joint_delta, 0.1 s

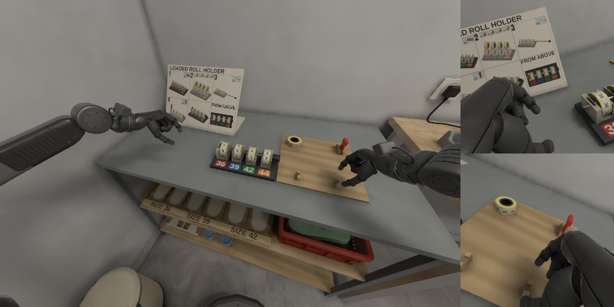R joints 85 66 -70 116 -118 60 -116, 541 -233 888, 9 33 -94, 99 -8 7, 30, tips 14 15 125, 15 78 126, 6 43 74, -10 40 66, -21 39 59. L joints 105 81 -89 104 101 -39 22, 550 329 958, 20 -47 -86, -96 7 -26, 26, tips 15 -18 124, 15 -75 125, 7 -43 74, -10 -41 66, -21 -39 60. Torso joints 180. Base. Camera 164 22 1268, 71 20 -67, 23 -97 -4

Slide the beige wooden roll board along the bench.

R478502493500478479513499t500500500m500500500r500500500l500500500 L500500500500500500500499t500500500m500500500r500500499l500500500 B500500500
